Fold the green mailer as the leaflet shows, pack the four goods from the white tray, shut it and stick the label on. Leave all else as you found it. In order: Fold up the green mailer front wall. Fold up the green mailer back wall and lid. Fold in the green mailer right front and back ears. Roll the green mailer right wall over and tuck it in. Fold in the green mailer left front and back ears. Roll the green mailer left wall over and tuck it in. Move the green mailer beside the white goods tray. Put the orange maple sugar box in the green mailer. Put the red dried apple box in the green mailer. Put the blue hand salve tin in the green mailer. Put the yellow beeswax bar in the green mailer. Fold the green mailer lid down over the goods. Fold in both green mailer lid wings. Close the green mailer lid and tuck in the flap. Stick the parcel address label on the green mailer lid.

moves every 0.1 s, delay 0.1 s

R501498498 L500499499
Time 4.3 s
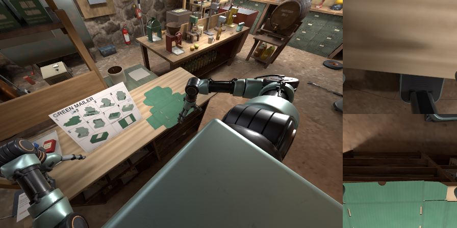C554 R526652360500600500427500432126t500425646i512574647m488574647e596572327 L371652280500600500573500568126t500575645i512426647m488426647e422619225 E457553

E510500
E534500
E568499
E599499
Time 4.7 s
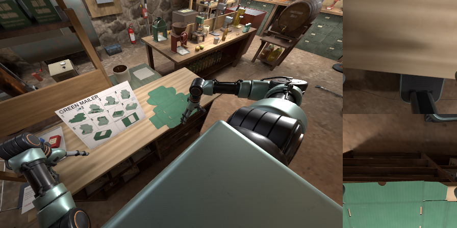C554 R535652357500600500422500437126t500425646i512574647m488574647e602572320 L375652289500600500578500563126t500575645i512426647m488426647e422619230 E461553

E620499
E624499
E609499
E578500
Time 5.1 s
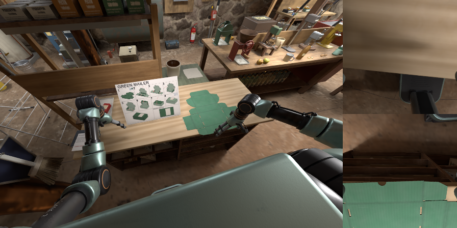C554 R589652326500600500402500480126t500425646i512574647m488574647e632572262 L415652339500600500598500520126t500575645i512426647m488426647e430619265 E488553

hold
hold
hold
hold
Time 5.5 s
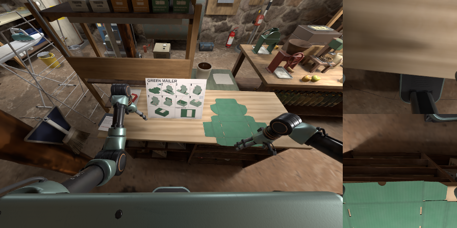C554 R607652305500600500400500501126t500425646i512574647m488574647e635572234 L439652354500600500600500500126t500575645i512426647m488426647e439619279 E500553

hold
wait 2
R496496514504504501500t500505500i500495500m500495500 L500498502503507499500t500492500i500509500m500509500
R492494530508507503500 L502496506505514498500t500488500i500512500m500512500
R489493537509508505500i500496500m500496500 L503495508505518498500t500489500i500511500m500511500
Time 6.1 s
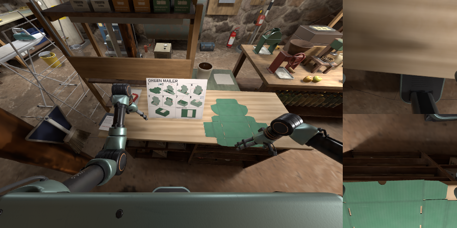C554 R607652307499600502400499503126t500426646i512572647m488572647e634576233 L440652355500600501600500496126t500573646i512428647m488428647e439620279 E500553

R488493537509508505500t500504500i500496500m500496500 L504494509504519498500t500491500i500511500m500511500
R485493537508507506500i500496500m500496500 L504495509504519498500t500493500i500511500m500511500
R482493536507506506500t500503500i500496500m500496500 L504494509505519498500t500494500i500511500m500511500
R481494534506504506500t500503500i500496500m500496500 L503494508506519498500t500494500i500511500m500511500
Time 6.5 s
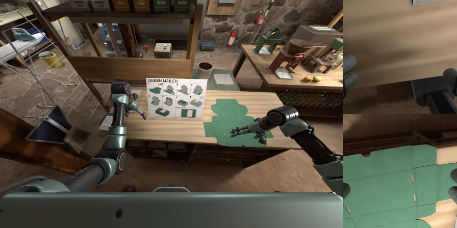C554 R603650322493599513401492512118t500432646i512567647m488567647e624597238 L442650358504600506596498473102t500561646i512442647m488442647e439619280 E500553

R480494533505503507500i500496500m500496500 L503494508506519499500t500494500i500511500m500511500
R478493533504502508500t500503499 L504494508506518499500t500493500i500511500m500511500
R476493532504501508500t500503499i500497499m500497499 L504493509506518499500t500492500i500504500m500504500
R476493531504500507500t500503500i500497500m500497500 L504494509506518500500t500491500i500505500m500505500
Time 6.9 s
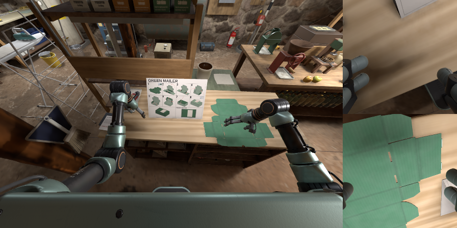C554 R594647338483596521404479517108t500436646i512561647m488561647e612609249 L444648363509599513584500445078t500552646i512457647m488457647e438618280 E500553

R475492530503499507500t500504500i500496499m500496499 L504494508507518500500t500491500
R473491529503498507500t500504500i500495500m500495500 L504494507507518500500t500502500i500501500m500501500
R473490528503498507500t500504500i500495500m500495500 L503493508507518500500t500493499i500509499m500509499
R472490527502497507500t500503500i500495500m500495500 L504493508507518501500t500497500i500501500m500501500
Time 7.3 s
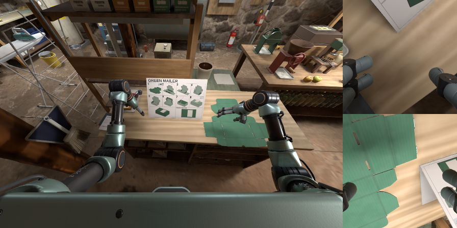C554 R584644352472593525406468515099t500441645i512556646m488556646e600614261 L446646367513597520566506425066t500544646i512461647m488461647e438618281 E500553

R471489526502496507500t500503500i500495500m500495500 L504493508507518501500
R471489525502495506500t500503500i500495500m500495500 L504493508507518501500t500498500
R471488525502494506500t500504500i500495500m500495500 L504493508508518501500
R470487524502494505500t500504500i500495500m500495500 L504493508508517501500
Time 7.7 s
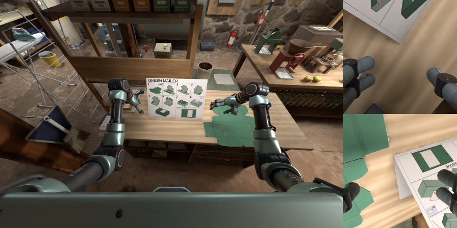C554 R572640363462589526409458508089t500444645i512551646m488551646e590614273 L448643371518595525544515412061t500540646i512463647m488463647e437617282 E500553

R469485523502494505500t500504500i500495500m500495500 L504493508508517502500
R469485521502493505500t500504500i500495500m500495500 L504492508509517502500
R469484521502492505500t500504500i500495500m500495500 L505492508509518502500
R468483520502492504500t500504500i500495500m500495500 L505492508509518503500
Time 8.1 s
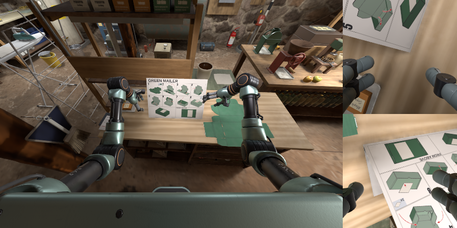C554 R561635372454585524412452500080t500448645i512546646m488546646e580610284 L450641374522593530524525406060t500539646i512462647m488462647e437617283 E500553

R470484518501492504500t500504500i500495500m500495500 L504493508508516503500
R481489510501495502500t500504500i500495500m500495500 L503495504505510502500
R493495502t500504500i500495500m500495500
Rt500504500i500495500m500495500 L501498498501500500500
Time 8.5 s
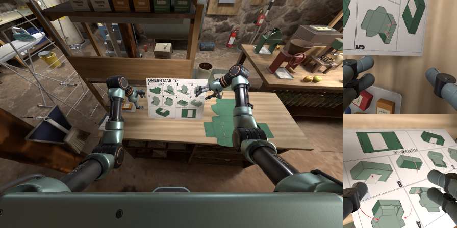C554 R548629381446582519416447489069t500453645i512539646m488539646e573604293 L453638378526590535499537407060t500539646i512462647m488462647e437616283 E500553

Rt500505500i500495500m500495500
Rt500505500i500495500m500495500
Rt500505500i500495500m500495500
Rt500505500i500495500m500495500
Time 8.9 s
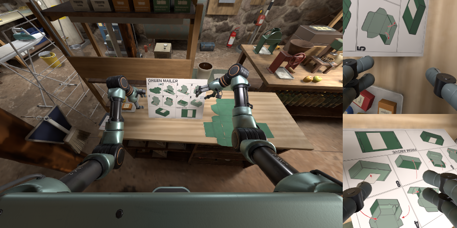C554 R547629381446582520416447489058t500459645i512534647m488534647e572604293 L453638378526589536499538407060t500539646i512462647m488462647e437616283 E500553

Rt500505500i500495500m500495500 L499499499
Rt500505500i500495500m500495500
R500498498t500505500i500495500m500495500
Rt500505500i500495500m500495500
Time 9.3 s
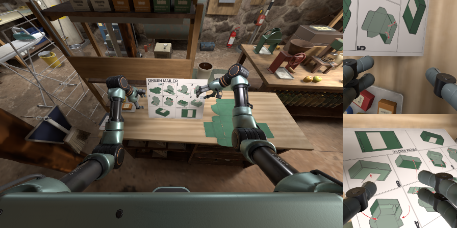C554 R548629381446582520416447489046t500465645i512528647m488528647e572604293 L453638378526590536499538407060t500539646i512462647m488462647e437616283 E500553

Rt500505500i500495500m500495500
Rt500505500i500495500m500495500
Rt500505500i500495500m500495500
Rt500505500i500495500m500495500
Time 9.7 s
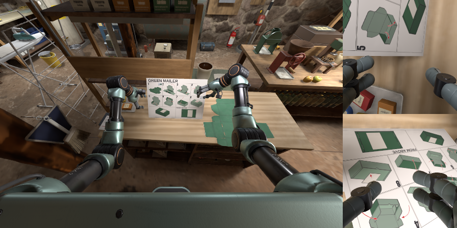C554 R548629381446582520416447489035t500470645i512522647m488522647e572604293 L452638378526590536499538407060t500539646i512462647m488462647e437616283 E500553

Rt500505500i500495500m500495500
Rt500505500i500495500m500495500
Rt500505500i500495500m500495500
Rt500505500i500495500m500495500
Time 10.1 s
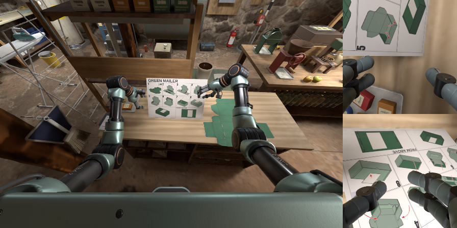C554 R548629381446582520416447489024t500476645i512517647m488517647e572604293 L452638378526590536499538407060t500539646i512462647m488462647e437616283 E500553

Rt500505500i500495500m500495500
Rt500505500i500495500m500495500
Rt500505500i500495500m500495500
Rt500505500i500495500m500495500 B500497500
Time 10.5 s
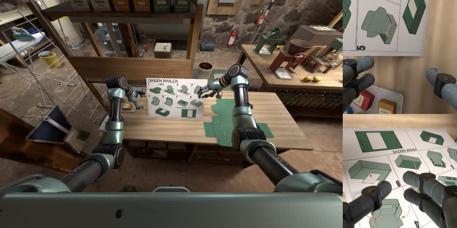C554 R548629381446582520416447489013t500482645i512512647m488512647e572604293 L452638378526590536499538407060t500539646i512462647m488462647e437616283 E500553

Rt500505500i500495500m500495500 B500489500
Rt500505500i500496500m500496500 B499480500
Rt500505500 L503498498 B499470499
Rt500505500 B498462499
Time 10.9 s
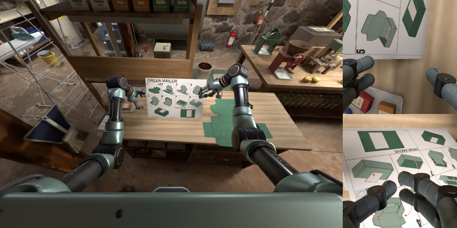C554 R548629381447582520415448489001t500488645i512506647m488506647e575604293 L453638378527589536499538407060t500539646i512462647m488462647e440616283 E500553

Rt500505500 B498454499
Rt500506498i500495498m500495498 B498447499
Rt500516491i500486493m500486493 B498442498
Rt500518489i500484492m500484492 B498437498
